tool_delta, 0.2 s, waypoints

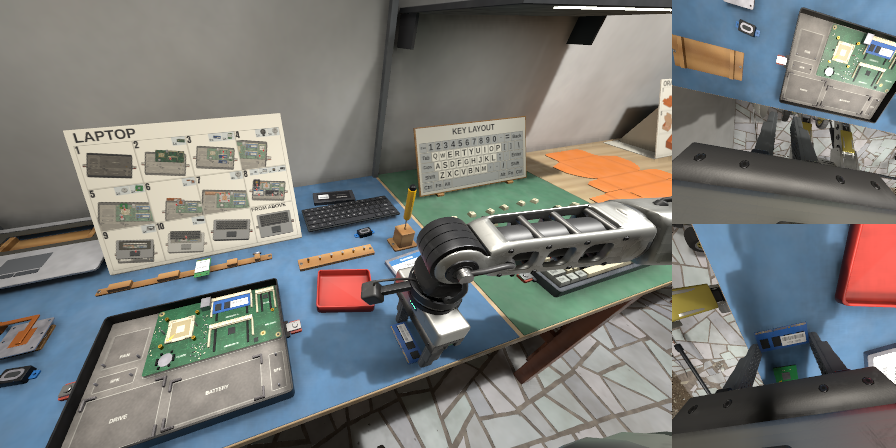R 131 411 203, 0 100 0, -28 0 96, 67. L -349 228 67, 0 100 0, 95 0 30, 20. Base. Head -17 39. Camera 423, 0 63 78, 100 0 0

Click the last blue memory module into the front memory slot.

R501500497500500500490 L500500500 B500500500
